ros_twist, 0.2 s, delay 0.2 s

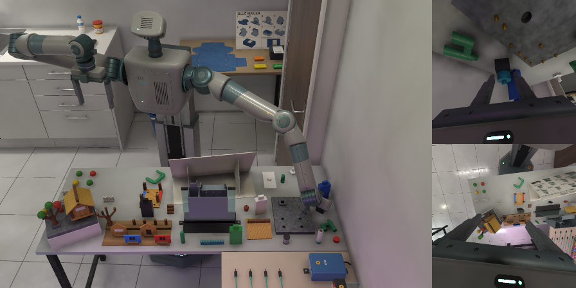R 425 -120 585, 0 0 -100, 0 100 0, 128. L 249 868 55, -63 27 -73, -38 -92 -1, 54. Base. Camera 1633 743 1491, -74 -22 -63, -26 96 -2

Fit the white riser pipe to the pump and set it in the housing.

right_twist: {linear: {x: 0.000, y: 0.000, z: 0.000}, angular: {x: 0.00, y: 0.00, z: 0.00}}
right_gripper: {position: 0.128}
left_twist: {linear: {x: 0.089, y: -0.019, z: 0.073}, angular: {x: -0.09, y: -0.08, z: -0.09}}
left_gripper: {position: 0.054}
cmd_vel: {linear: {x: 0.000, y: 0.000}, angular: {z: 0.00}}
